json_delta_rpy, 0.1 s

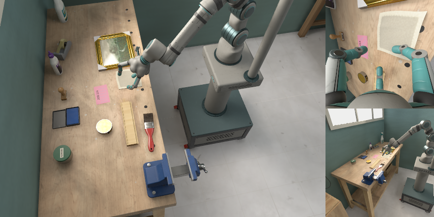R 655 107 961, 55 -12 -82, -73 41 -55, 80, tips 0 -50 179, 43 25 179, -43 25 179. Camera 646 1036 2130, -11 -51 -85, -98 20 0

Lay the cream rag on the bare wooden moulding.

{"arm": {"position": {"x": -1.3, "y": -6.6, "z": -0.8}, "rotation": {"roll": -2.3, "pitch": -1.2, "yaw": 2.3}}}
